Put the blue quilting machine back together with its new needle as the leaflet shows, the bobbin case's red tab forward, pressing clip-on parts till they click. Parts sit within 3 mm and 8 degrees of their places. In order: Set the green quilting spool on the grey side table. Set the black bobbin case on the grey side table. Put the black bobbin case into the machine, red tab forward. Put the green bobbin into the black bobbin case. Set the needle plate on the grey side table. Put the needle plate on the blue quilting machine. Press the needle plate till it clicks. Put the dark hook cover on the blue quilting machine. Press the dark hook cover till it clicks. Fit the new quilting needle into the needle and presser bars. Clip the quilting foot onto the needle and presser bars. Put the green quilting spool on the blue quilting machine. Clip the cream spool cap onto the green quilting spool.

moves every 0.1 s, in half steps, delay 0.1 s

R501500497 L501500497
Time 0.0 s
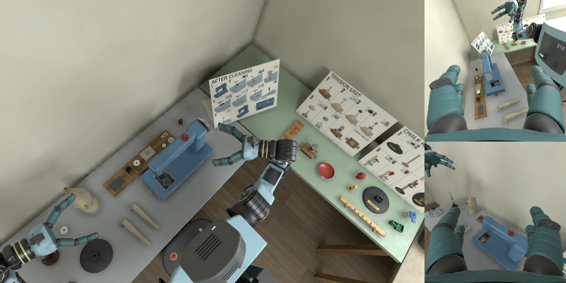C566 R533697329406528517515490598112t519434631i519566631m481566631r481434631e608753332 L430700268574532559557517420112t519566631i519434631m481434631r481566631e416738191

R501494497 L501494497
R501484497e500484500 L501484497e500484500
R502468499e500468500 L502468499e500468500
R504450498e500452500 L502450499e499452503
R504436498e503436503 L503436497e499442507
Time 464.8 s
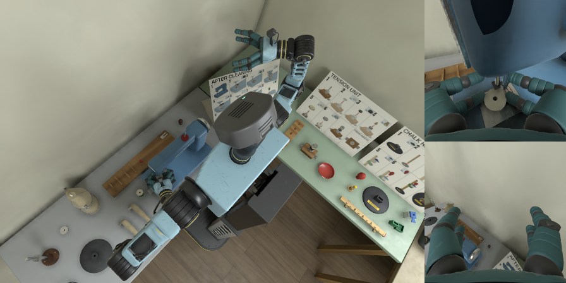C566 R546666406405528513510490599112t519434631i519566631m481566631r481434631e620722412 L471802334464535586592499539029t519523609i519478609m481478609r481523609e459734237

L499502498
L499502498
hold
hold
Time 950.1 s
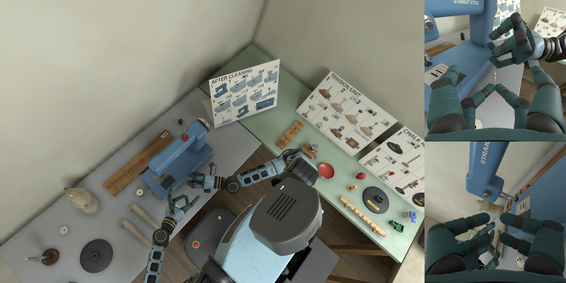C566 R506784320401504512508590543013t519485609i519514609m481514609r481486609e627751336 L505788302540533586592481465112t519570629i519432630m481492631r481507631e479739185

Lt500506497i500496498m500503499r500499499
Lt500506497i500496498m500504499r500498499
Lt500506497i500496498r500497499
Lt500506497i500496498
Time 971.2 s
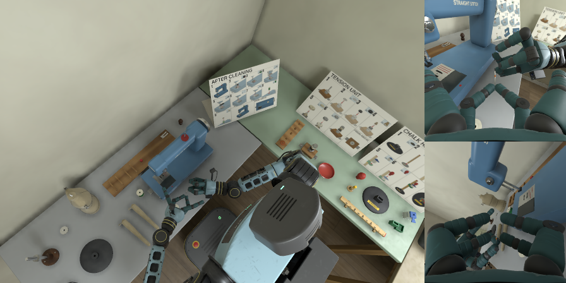C566 R508786314400502508506590543013t519485609i519515609m481515609r481486610e627752334 L505788302540533586592481465112t519592615i519404612m481492631r481507631e478738185

R517490515497502493500
hold
R505496502
hold
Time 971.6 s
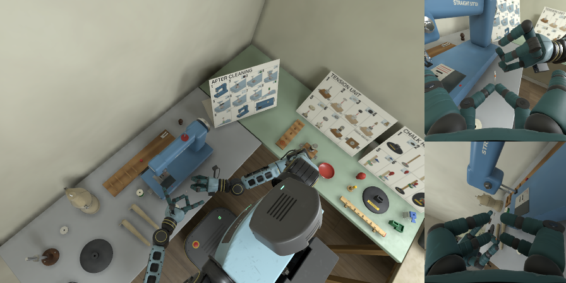C566 R511785316401507509510590542013t519485609i519515609m481515609r481486610e631749335 L505787302540533586592481465112t519592615i519404612m481492631r481507631e478738185

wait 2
Rt500498503i500502503m500502503r500498503
R502500499t500488513i500512513m500512513r500488513
Rt500471522i500531522m500531522r500469522
Rt500459519i500544519m500544519r500456519
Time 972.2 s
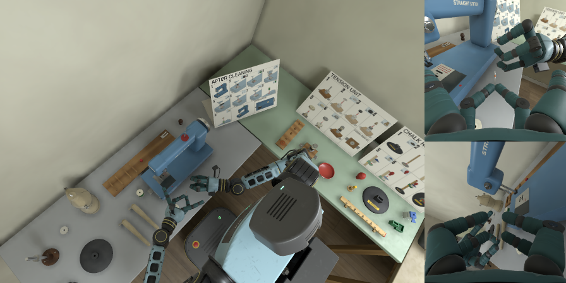C566 R511784316401507509510590542025t519479617i519520616m481520616r481480617e631749335 L505787302540533586592481465112t519592615i519404612m481492631r481507631e478738185

Rt500461509i500540511m500540510r500460510
Ri500524503m500525502r500475502
Ri500513499m500513499r500487499
Rt500497499m500505499
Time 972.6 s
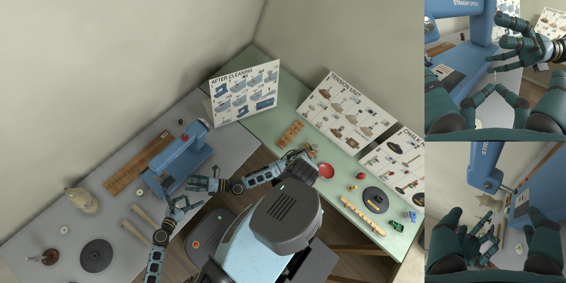C566 R511784316401507509510590542110t519436632i519562632m481563632r481438632e631749335 L505787302540533586592481465112t519592615i519404612m481492631r481507631e478738185

Ri500503499
Rm500497500r500502500
Rm500484504r500514504
Rm500480505r500520505
Rm500480504r500520504
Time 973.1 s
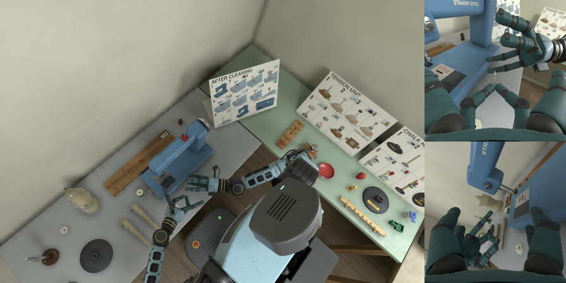C566 R511784316401507509510590542112t519434631i519566631m481558633r481440633e631749335 L505787302540533586592481465112t519592615i519404612m481492631r481507631e478738185

Rm500480502r500520503
Rm500480501r500520501
Rm500480500r500520500
Rm500482498r500517499
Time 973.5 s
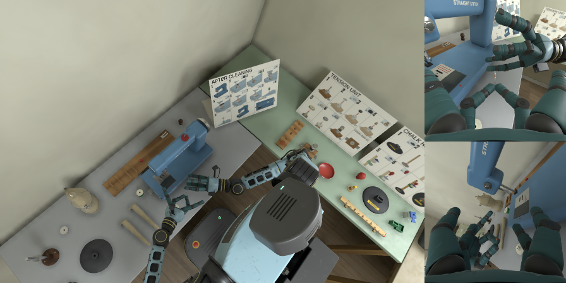C566 R511784316401507509510590542112t519434631i519566631m481538636r481461637e631749335 L505787302540533586592481465112t519592615i519404612m481492631r481507631e478738185

Rm500486498r500513498
Rm500490497r500509497
Rm500492497r500507497
Rm500494497r500506497
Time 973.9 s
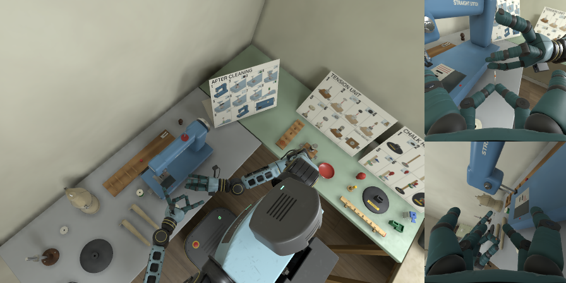C566 R511784316401507509510590542112t519434631i519566631m481520634r481478635e631749335 L505787302540533586592481465112t519592615i519404612m481492631r481507631e478738185

Rr500506497
hold
hold
hold
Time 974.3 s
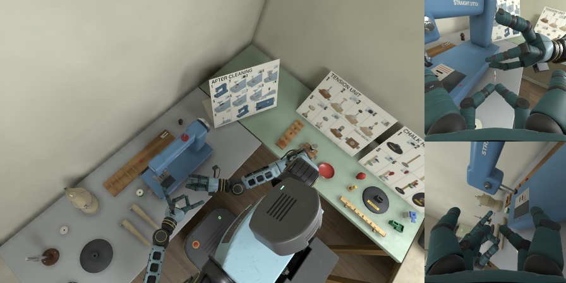C566 R511784316401507509510590542112t519434631i519566631m481514632r481485632e631749335 L505787302540533586592481465112t519592615i519404612m481492631r481507631e478738185

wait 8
R500506489
R498512479
R494516470
R493516466
R493514468e485516484
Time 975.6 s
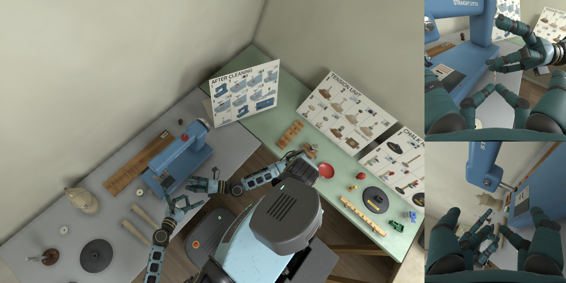C566 R510786313401507509510590542112t519434631i519566631m481514631r481486631e629751333 L505787302540533586592481465112t519592615i519404612m481492631r481507631e478738185

R495512472e487514488
R495510478e490510491
R498506486e493506492
R501504491e496504495
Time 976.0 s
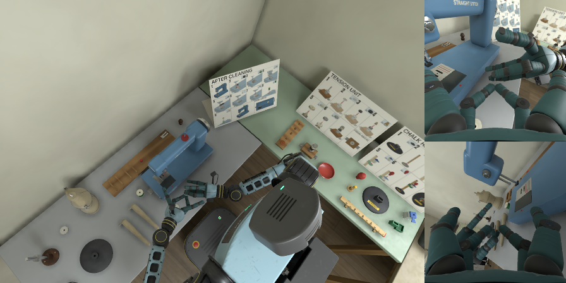C566 R509788309401507509510590542112t519434631i519566631m481514631r481486631e628753331 L505787301540533586592481465112t519592615i519404612m481492631r481507631e478738185

Re497502499
R501500497
hold
hold
Rm500498500r500502500
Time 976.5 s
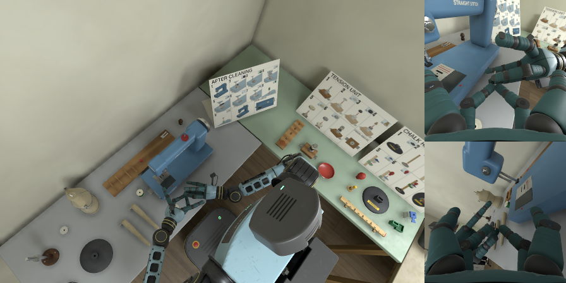C566 R508789308401507509510590542112t519434631i519566631m481513631r481487631e627754331 L505787302540533586592481465112t519592615i519404612m481492631r481507631e478738185

hold
Rm500498500r500502500
Rm500498500r500502500
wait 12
Rm500497499r500503499
hold
Rm500497499
Rm500497499r500503499
hold
hold
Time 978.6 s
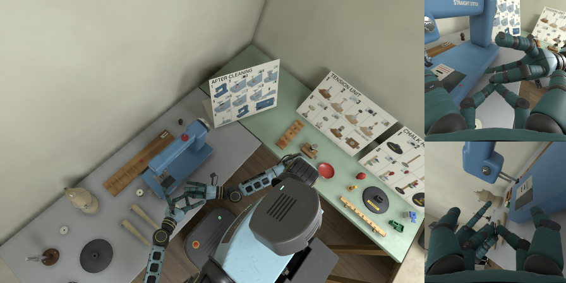C566 R508789308401507509510590542112t519434631i519566631m481509631r481492630e627754331 L505787302540533586592481465112t519592615i519404612m481492631r481507631e478738185

Rm500497500r500502500
hold
hold
Rm500497499
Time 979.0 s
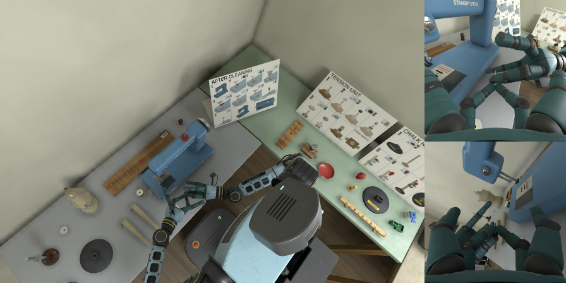C566 R508789308401507509510590542112t519434631i519566631m481507631r481492631e627754331 L505787302540533586592481465112t519592615i519404612m481492631r481507631e478738185

Rr500503499
Rm500498499r500504498
Rm500499499
hold
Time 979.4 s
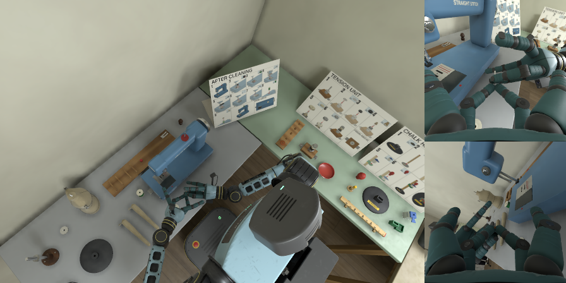C566 R508789308401507509510590542112t519434631i519566631m481507631r481492631e627754331 L505787302540533586592481465112t519592615i519404612m481492631r481507631e478738185

hold
hold
hold
hold
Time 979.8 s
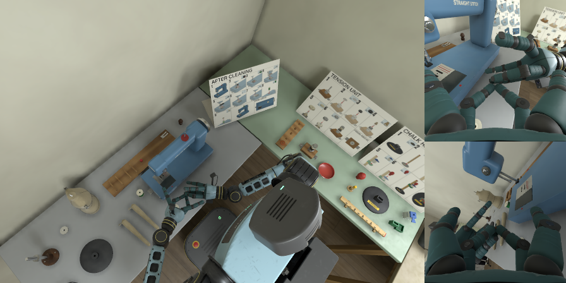C566 R508789308401507509510590542112t519434631i519566631m481508631r481493630e627754331 L505787302540533586592481465112t519592615i519404612m481492631r481507631e478738185

hold
Lm500498500r500502500
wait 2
Lm500498500r500502500
hold
Lm500498500r500502500
Lm500498500r500502500
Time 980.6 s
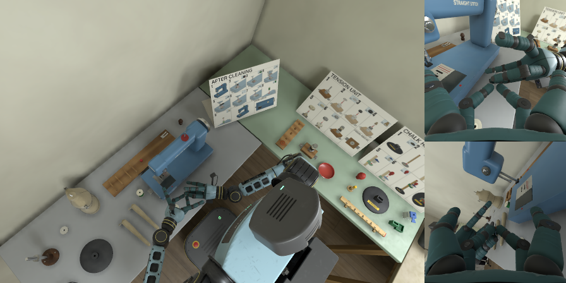C566 R508789308401507509510590542112t519434631i519566631m481508631r481493630e627754331 L505787302540533586592481465112t519592615i519404612m481489631r481510631e478738185

Lr500502500
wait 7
L500500496
L501502491
L498506486
L497508482
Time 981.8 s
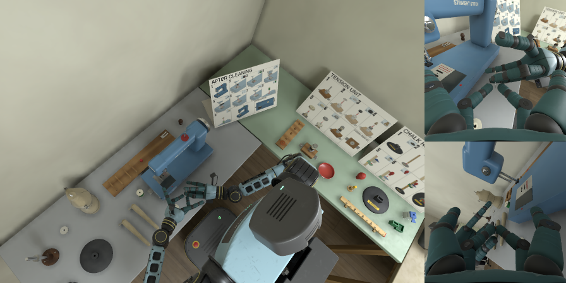C566 R508789308401507509510590542112t519434631i519566631m481508631r481493630e627754331 L505788301540533586592481465112t519592615i519404612m481488631r481512631e478738184

L498506486
hold
hold
hold
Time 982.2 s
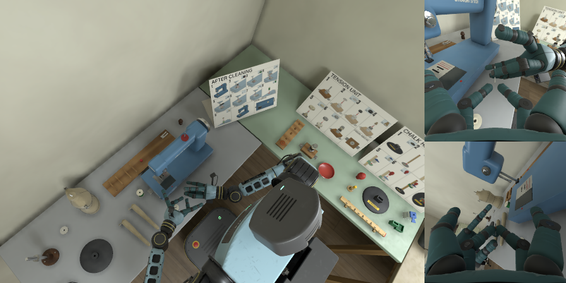C566 R508789308401507509510590542112t519434631i519566631m481508631r481493630e627754331 L505789299540533586592481465112t519592615i519404612m481488631r481512631e480738183

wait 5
L505504496i500503503
L507508491
L504510483i500503503
L498508475i500502502
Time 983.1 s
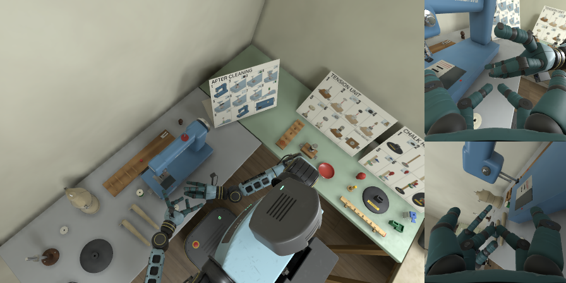C566 R508789308401507509510590542112t519434631i519566631m481508631r481493630e627754331 L505789298540533586592481465112t519592615i519406613m481488631r481512631e480738182

L488506464
L477502453501498502500
L460498445
L447494439502496504500
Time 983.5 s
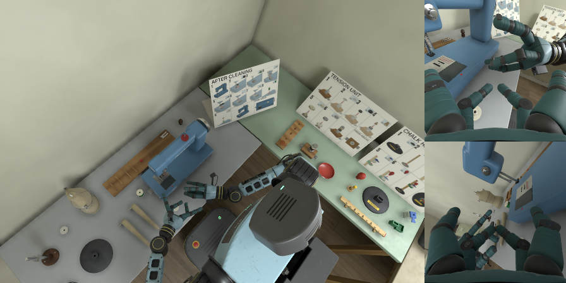C566 R509789308401507509510590542112t519434631i519566631m481508631r481493630e627754331 L503791294540533586592481465112t519592615i519408615m481488631r481512631e482737179

L429490436
L417488439502496504500
L403484447e503468475
L400484456502496504500e508484484
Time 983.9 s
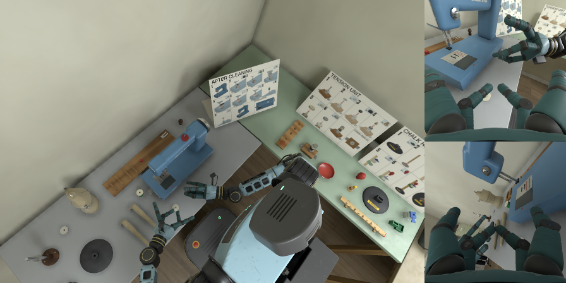C566 R509789308401507509510590542112t519434631i519566631m481508631r481493630e627754331 L493789284538534586593483466112t519592615i519408615m481488631r481512631e484731172

L424488473e510498492
L457494485
hold
L497498499
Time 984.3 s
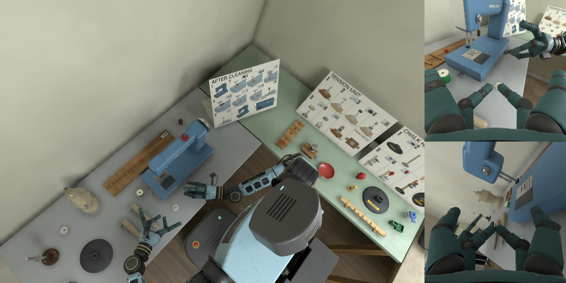C566 R508789308401507509510590542112t519434631i519566631m481508631r481493630e627753331 L480787278536534587593484468112t519592615i519408615m481488631r481512631e485729170

hold
hold
Lt500488509i500505504m500489500r500511500
Lt500477515i500512510m500484503r500516503
Lt500477513i500515511m500481503r500519503
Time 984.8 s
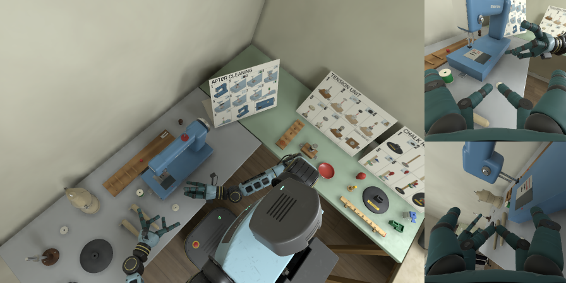C566 R508789308401507509510590542112t519434631i519566631m481508631r481493630e627753331 L479787278536533587593485468112t519590617i519408616m481487631r481514631e485729170

Lt500473511i500515510m500481502r500519502
Lt500464509i500509506m500480501r500520501
Lt500464505i500508504m500480499r500520499
Lt500464501m500483499r500520498
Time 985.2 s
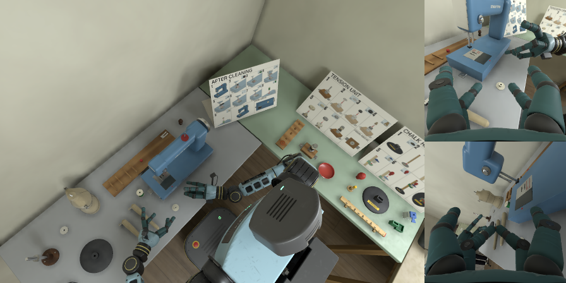C566 R508789308401507509510590542112t519434631i519566631m481508631r481493630e627753331 L479787278535533587593485468108t519549635i519425628m481462634r481538634e485729170

Lt500465495i500503501m500486499r500520497
Lt500466490i500504501m500490499r500520495
Lt500468486i500505502m500491499r500519494
Lt500471482m500492499r500516494
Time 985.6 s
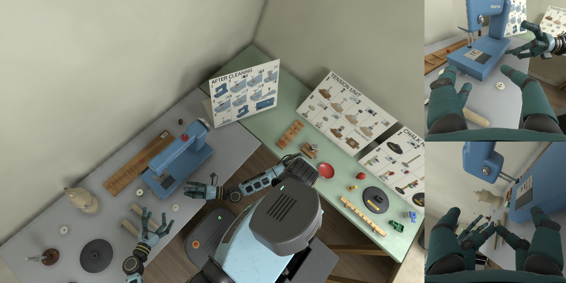C566 R508789308401507509510590542112t519434631i519566631m481508631r481493630e627753331 L479787278535533587593485468065t519511632i519429630m481447633r481558632e485729170

Lt500475479i500503501m500493499r500512495
Lt500484482m500493499r500509496
Lm500494499r500507497
R500500500506502498500 L487498501r500506498
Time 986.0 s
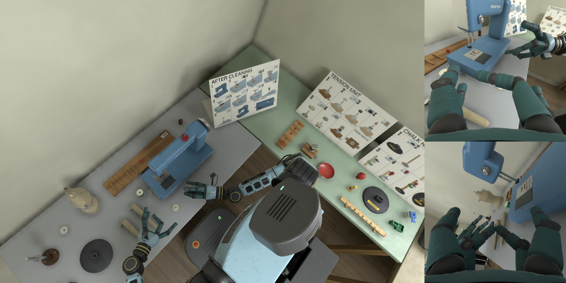C566 R508789308401507509510590542112t519434631i519566631m481508631r481493630e627753331 L479787278536533587593485468027t519477607i519434631m481437632r481576625e485729170

R494500502512506493500 L465494504r500505498
R489498505521510489500 L442494511501498502500r500505498
R485498506524512486500 L431494522r500506497
R483500507526512485500 L429496538502498504500
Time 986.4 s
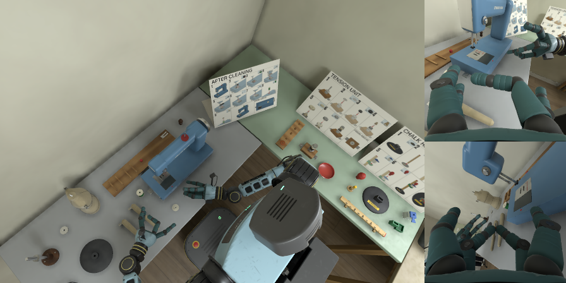C566 R507789309401510513515587548112t519434631i519566631m481508631r481493630e628755327 L473787279535533587594485468026t519476604i519434631m481434631r481582623e483731172

R483500507526512485500 L432498551500498504500
R483500507528512484500 L438502564
R485500506528512484500 L440504574499496503500
R485500506528512484500 L445506583
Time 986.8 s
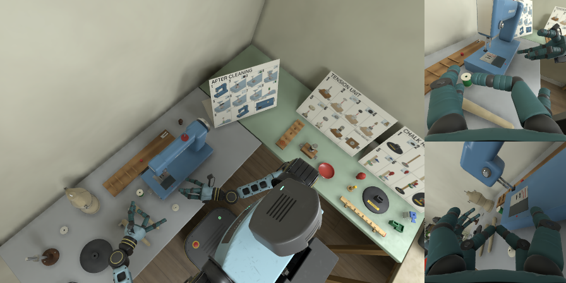C566 R504789310403516521525577559112t519434631i519566631m481508631r481493630e626758321 L462787287534534588594486468026t519476604i519434631m481434631r481586620e480737182

R485500506526512485500 L449508588500496504500
R483500507528512484500 L454512590
R483500507528512484500 L461514589e479526591
R483498505528512484500 L465514590e481520592
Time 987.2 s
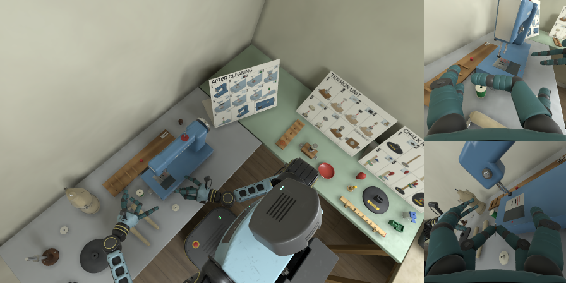C566 R502789311406519529534566567112t519434631i519566631m481508631r481493630e624759317 L455788299533534588594487469026t519476604i519434631m481434631r481586620e477742192

R485500506526512485500 L470516586499496503500e484516593
R485500506526510485500 L472518580500496504500e491512590
R485500506527510487500 L476520574
R483500505529512486500 L481522566
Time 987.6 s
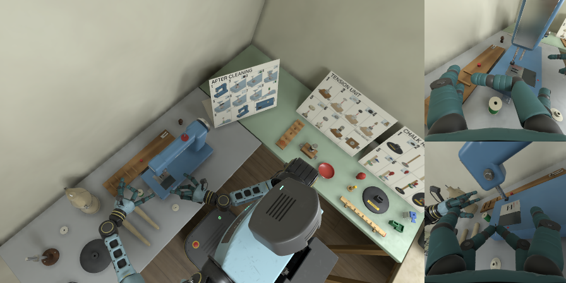C566 R499789313410522538544552573112t519434631i519566631m481508631r481493630e620761314 L449791313532534589595488470026t519476604i519434631m481434631r481586620e475745207

R483500505528512484500 L485522560499496503500
R483498505528512484500 L488522550
R483500505526512485500 L491522542499496503500
R483500507526512485500 L494522533
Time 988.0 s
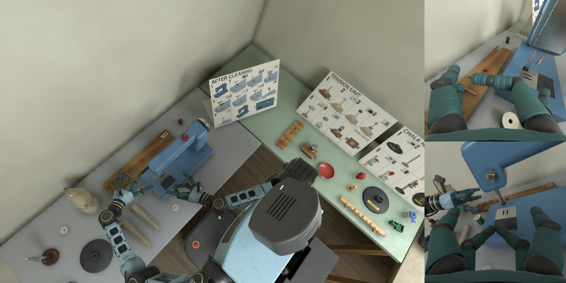C566 R495790314415523548553534578112t519434631i519566631m481508631r481493630e613763309 L445795324531534589595489471026t519476604i519434631m481434631r481586620e475746223

R483500507526512485500 L497522525
R485500506526512485500 L500522515502498504500
R483500505528512484500 L503520507
R483500505526512485500e458504487 L504518500
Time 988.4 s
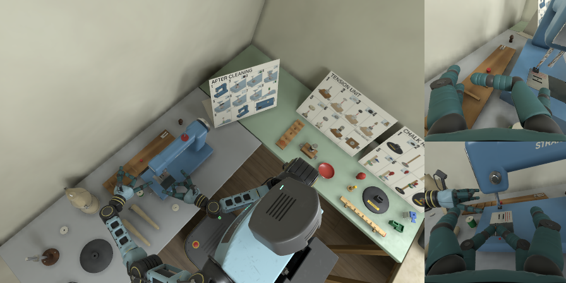C566 R492790315421522557561518578112t519434631i519566631m481508631r481493630e608764305 L445799328529534589596490472026t519476604i519434631m481434631r481586620e476746230

R483500505528512484500 L503516497
R487500505523508488500 L505512496
R493500503514506492500 L504508498498498501500
L504502498
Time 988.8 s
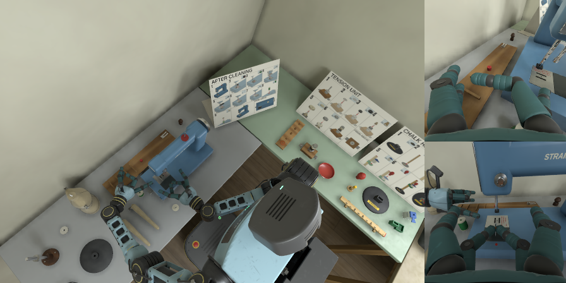C566 R490790317426519564566501575112t519434631i519566631m481508631r481493630e602764303 L445802328529534590596491473026t519476604i519434631m481434631r481586620e477746231

hold
hold
hold
hold
